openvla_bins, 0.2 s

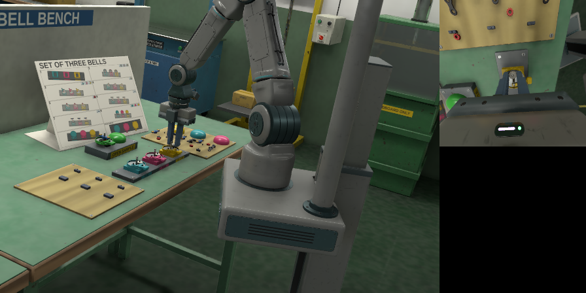R -149 -16 1676, -15 94 32, 88 27 -38, 16. Base. Camera 595, 15 -93 -32

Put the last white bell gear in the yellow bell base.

127 130 129 128 128 128 22 128 128 128
